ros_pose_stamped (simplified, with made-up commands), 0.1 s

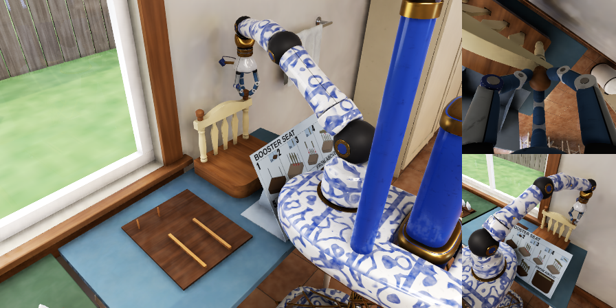R 633 -227 275, 0 0 -100, -1 -100 0, 23, tips 0 -18 146, 18 10 146, -17 10 146. Base. Camera -248 779 867, 58 -60 -55, -73 -68 -3
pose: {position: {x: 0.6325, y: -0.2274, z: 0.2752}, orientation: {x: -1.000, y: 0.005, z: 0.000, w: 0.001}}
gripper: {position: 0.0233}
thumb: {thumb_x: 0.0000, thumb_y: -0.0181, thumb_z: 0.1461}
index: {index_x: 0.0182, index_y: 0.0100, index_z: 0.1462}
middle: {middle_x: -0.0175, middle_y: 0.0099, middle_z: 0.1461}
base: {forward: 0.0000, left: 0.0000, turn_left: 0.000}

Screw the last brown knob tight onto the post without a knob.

pose: {position: {x: 0.6322, y: -0.2283, z: 0.2719}, orientation: {x: -0.998, y: 0.062, z: 0.000, w: 0.001}}
gripper: {position: 0.0088}
thumb: {thumb_x: 0.0000, thumb_y: 0.0065, thumb_z: 0.1320}
index: {index_x: -0.0133, index_y: -0.0049, index_z: 0.1251}
middle: {middle_x: 0.0103, middle_y: -0.0091, middle_z: 0.1260}
base: {forward: -0.0001, left: 0.0002, turn_left: 0.000}
